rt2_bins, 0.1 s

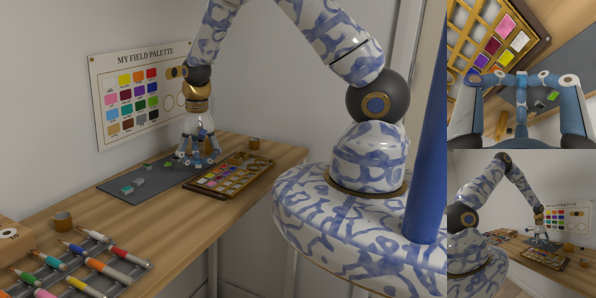R 499 -37 39, 1 0 -100, 97 24 0, 17, tips 0 -18 133, 15 10 133, -13 7 132. Base. Camera -77 761 474, 49 -79 -37, -85 -53 1

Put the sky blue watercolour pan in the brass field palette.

0 116 132 128 128 127 105 250 128 128 128 128 128 128 128 128 128 128 128 128
